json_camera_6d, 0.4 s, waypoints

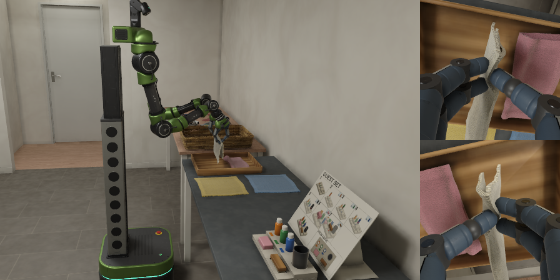R 71 10 2256, -3 96 28, -100 0 -9, 0, tips 0 -2 141, 12 13 145, -12 13 145. L 36 -48 2442, -3 96 28, 96 -5 26, 0, tips 0 9 146, 12 -9 146, -12 -8 147. Base. Camera 1632, 3 -96 -28
{"right": {"position": [0.071, 0.010, 2.256], "rotation": [0.086, 0.281, -0.956, -0.996, -0.005, -0.091], "gripper": 0.000, "thumb": [0.000, -0.002, 0.141], "index": [0.012, 0.013, 0.145], "middle": [-0.012, 0.013, 0.145]}, "left": {"position": [0.036, -0.048, 2.442], "rotation": [-0.263, -0.280, 0.923, 0.964, -0.049, 0.260], "gripper": 0.000, "thumb": [0.000, 0.009, 0.146], "index": [0.012, -0.009, 0.146], "middle": [-0.012, -0.008, 0.147]}, "base": [0.000, 0.000, 0.000]}

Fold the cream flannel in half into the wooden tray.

{"right": {"position": [0.096, 0.010, 2.261], "rotation": [0.086, 0.284, -0.955, -0.996, 0.002, -0.089], "gripper": 0.000, "thumb": [0.000, 0.010, 0.135], "index": [0.012, 0.001, 0.140], "middle": [-0.012, 0.001, 0.141]}, "left": {"position": [0.061, -0.048, 2.446], "rotation": [-0.263, -0.281, 0.923, 0.965, -0.056, 0.258], "gripper": 0.000, "thumb": [0.000, -0.013, 0.133], "index": [0.012, 0.008, 0.138], "middle": [-0.012, 0.010, 0.138]}, "base": [0.000, 0.000, 0.000]}
